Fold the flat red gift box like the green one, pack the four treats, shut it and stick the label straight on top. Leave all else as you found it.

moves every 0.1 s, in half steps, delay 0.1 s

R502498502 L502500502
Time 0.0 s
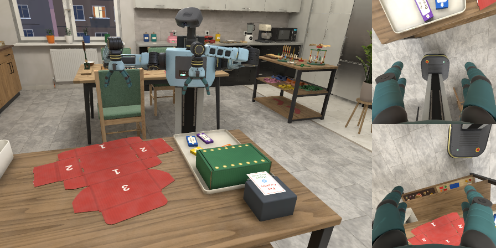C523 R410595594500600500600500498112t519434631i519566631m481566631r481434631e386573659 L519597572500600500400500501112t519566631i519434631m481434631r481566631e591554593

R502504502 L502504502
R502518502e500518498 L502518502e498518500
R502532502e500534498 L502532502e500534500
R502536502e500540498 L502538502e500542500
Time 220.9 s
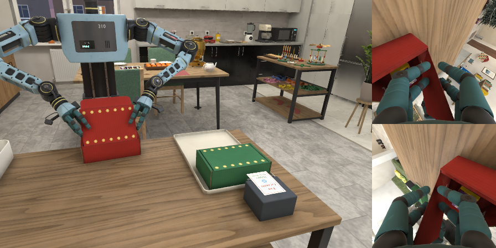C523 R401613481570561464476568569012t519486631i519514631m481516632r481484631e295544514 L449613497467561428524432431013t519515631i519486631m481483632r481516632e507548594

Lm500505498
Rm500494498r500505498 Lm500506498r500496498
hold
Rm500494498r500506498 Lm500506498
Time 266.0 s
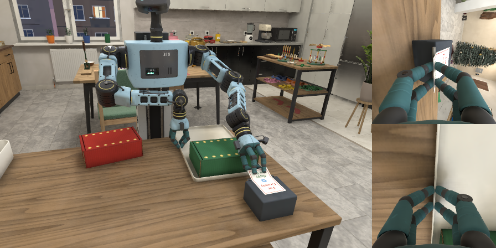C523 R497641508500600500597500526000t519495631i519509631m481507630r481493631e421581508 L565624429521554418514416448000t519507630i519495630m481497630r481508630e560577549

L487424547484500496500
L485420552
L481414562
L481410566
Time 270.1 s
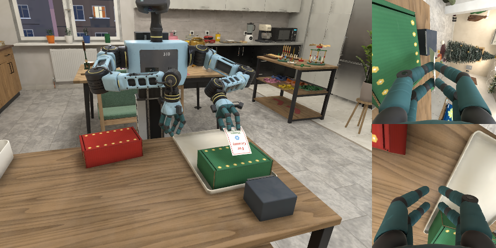C523 R488614486501600500573500568016t518484631i519516631m481516631r481484631e413565502 L545599459523545414512411456000t519506630i519495630m481496630r481508630e579574567

R427460488502420500500 L417500571
R427468488502420500500 L410500578
R427476488500422502500 L406500582
R431484488500424502500e444486508 L401500585t499490495i501514493m501515493r501482490
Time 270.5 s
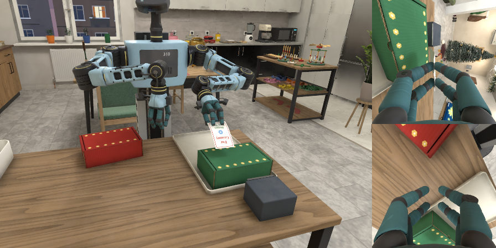C523 R475606483501600500533500594016t518484631i519516631m481516631r481484631e402562502 L531599471524545414512411456000t519506630i519495629m481496630r481508630e577577567

R433488489500426502500e446488511 L401500585500498500500i501514493m501515493r501482490
R433490489502426500500e446486513 L401500585i501514493m501515493r501482490
R447492493502440500500e456494512 L419502572i501514493m501515492r501482490
R468494496500464500500 L450500543
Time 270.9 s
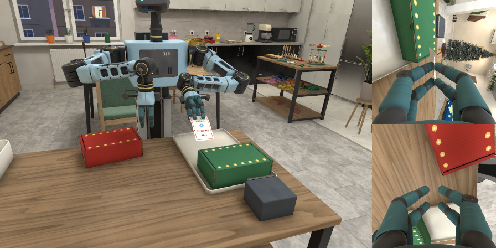C523 R463603481500600500487500599016t518484631i519516631m481516631r481484631e391560504 L514599486525545414513411457000t518506630i519495630m481496631r481508630e571582562

hold
hold
hold
hold
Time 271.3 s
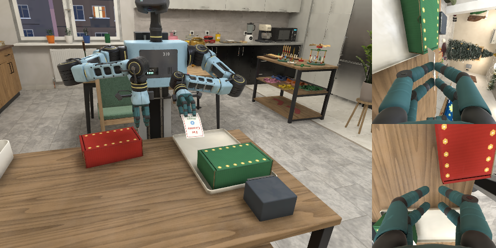C523 R459603480500600500471500596016t518484631i519516631m481516631r481484631e388560505 L508599491525545414513411457000t518506630i519495630m481496630r481508630e567584559

hold
hold
B498495501
B494487504
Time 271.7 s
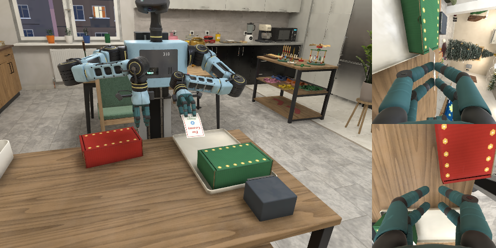C523 R459603480500600500472500596016t518484631i519516631m481516631r481484631e388559505 L508599491525545414513411456000t518506630i519495630m481496630r481508630e567584559

B490477507
B487467509
B484458510
B481451512
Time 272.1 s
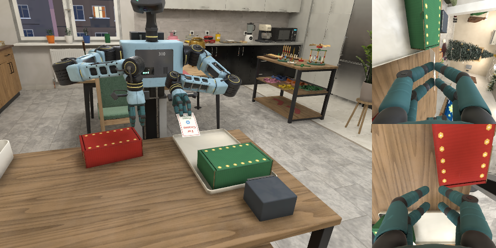C523 R453603481500600500470500595016t518484631i519516631m481516631r481484631e380559505 L501599494526545415514411457000t518506630i519495630m481496630r481508630e558584562

B478446514
B476441516
B475438517
B475437517
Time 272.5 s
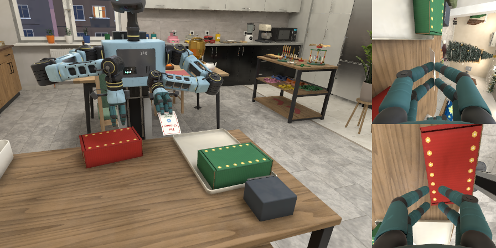C523 R430603483500600500465500594016t518484631i519516631m481516631r481484631e354559503 L477599498530545416516411457000t518506630i519495630m481496630r481508630e528584570

Lt500490495i501514493m501515492r501481490 B475437516
B476439516
B477442516
B479447514
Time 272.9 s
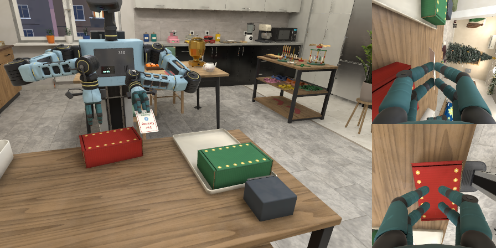C523 R409603484500600500461500592016t518484631i519516631m481516631r481484631e336559502 L456599501534545418517411458000t518506630i519495630m481496631r481507630e508584574

B481453512
B484461510
B488469509
B492478506
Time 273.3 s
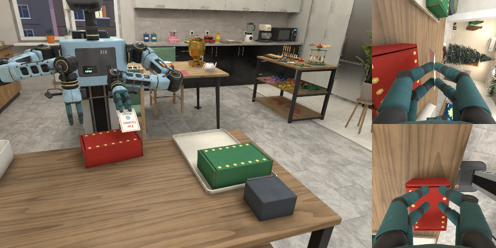C523 R391603484501600500458500591016t518484631i519516631m481516631r481484631e318560499 L437599503537545419519411459000t518506630i519495630m481496631r481507630e487584578

B495488503
hold
hold
hold
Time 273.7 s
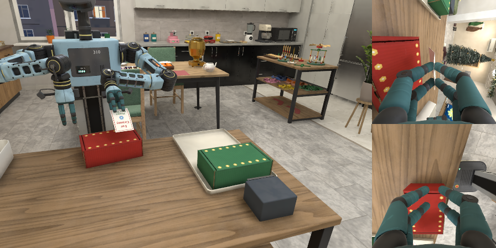C523 R386603484501600500457500590016t518484631i519516631m481516631r481484631e312560498 L432599503538545419519411459000t518506630i519495630m481496631r481507630e480584579

hold
hold
hold
hold
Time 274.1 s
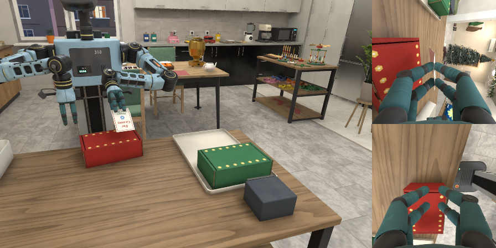C523 R387603484500600500457500590016t518484631i519516631m481516631r481484631e312559498 L433599503538545419519411459000t518506630i519495630m481496631r481507630e480584579

hold
R523504477t500505500i500496500m500496500r500504500 L465518489498502500500
R547510454500502500500 L433538476496502497500
R576518448t500505500r500504500 L425562475496504497500
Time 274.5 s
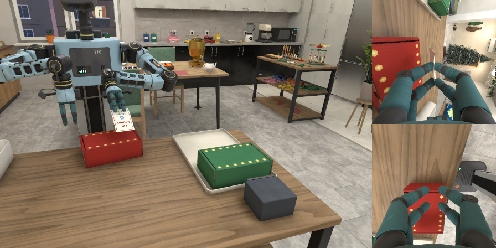C523 R389603482500600500457500590012t518486631i519515631m481514631r481485631e316560497 L430601502538545419519411459000t518506630i519495630m481496631r481507630e476586575

R594526463t500505500i500496500m500496500r500505500 L441576486
R605528488t500505500i500496500m500496500 L465568503504502503500
R608528511t500505500r500505500 L482552516507502505500
R603528529t500505500i500496500m500496500r500505500 L489536521513502508500
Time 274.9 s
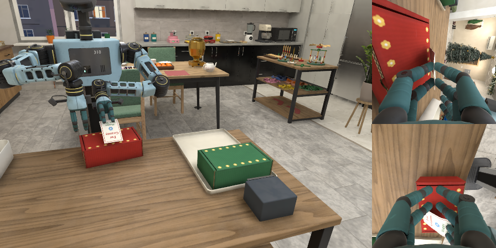C523 R405608476500600501458499591002t518492631i519510631m481510631r481490631e334561498 L420613499537545419518411459000t518506630i519495630m481496631r481507630e470591573

R597532540i500496500m500496500r500505500 L492532517517502508500
R589542545i500496500 L494526513523500511500
R578550545i500499500m500499500r500501500 L497522510527500512500
R552550534498500500500t500505498i500495498m500495498r500506498e549514523 L497512508521500509500i501513494m501515492r501481489
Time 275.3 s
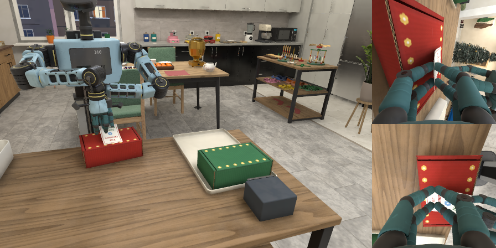C523 R420613481500600501458499591000t518495632i519508631m481508631r481494631e346562501 L419618502534553423522415451000t518506630i519495630m481496631r481507630e470593574

R526544518i500494498 L497506504
R507540507r500506497
R500536502m500495498
R498524502
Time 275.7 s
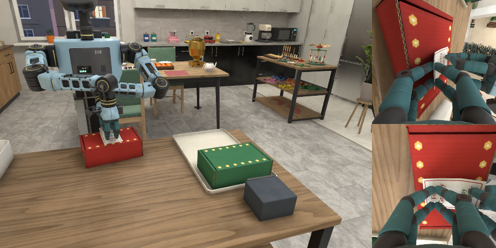C523 R427622485499600500458499591000t518496631i519508632m481507631r481495631e353566504 L418620503532562428525421444000t518506630i519494630m481496631r481507630e469593574

R498514502t500506497i500489495m500490495r500510495
Rt500514493i500478488m500479489r500521489
Rt500520487i500469479m500470480r500530480
Ri500470480
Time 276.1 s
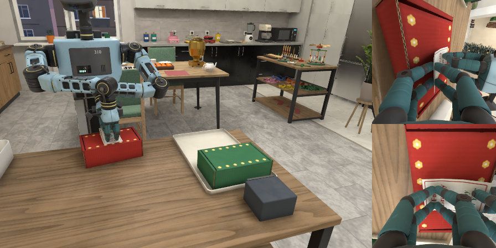C523 R427623485500600500458500591000t518497631i519508631m481506631r481495630e353566504 L418620503532562428525421444000t518506630i519495630m481496631r481507630e469593574

hold
Rt501519489r500528481
L502498500
L502500500
Li501513493m501516491r501481489
